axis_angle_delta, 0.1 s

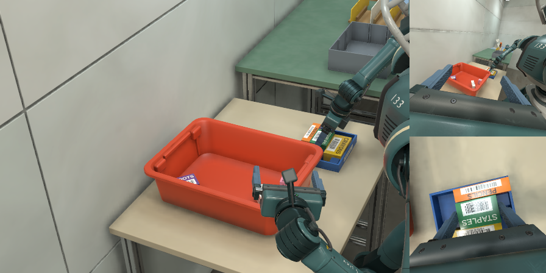R 336 -423 47, 40 -9 -91, -21 -98 0, 88. L 329 323 434, 27 -96 -7, -95 -26 -16, 110. Base. Camera 153 1323 1193, 27 -79 -54, -96 -28 -7

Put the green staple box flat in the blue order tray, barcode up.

right position: 0.0 0.0 0.0; rotation: 1.00 0.00 0.00 0.5; gripper: 10.3
left position: 0.0 0.0 0.0
base: 0.0 0.0 0.0
